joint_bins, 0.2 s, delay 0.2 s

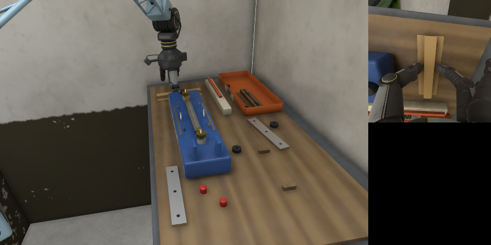R joints -12 56 13 74 -14 51 -29, 829 272 36, 1 0 -100, 55 84 1, 30, tips 0 -28 176, 30 124 157, 0 25 178, -30 125 157. Torso joints 498. Camera 197 -489 455, 57 65 -50, 72 -69 -7

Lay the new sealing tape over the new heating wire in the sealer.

128 128 128 128 128 128 128 36 128 131 128 128 128 128 128 125 128 128 128 128 128
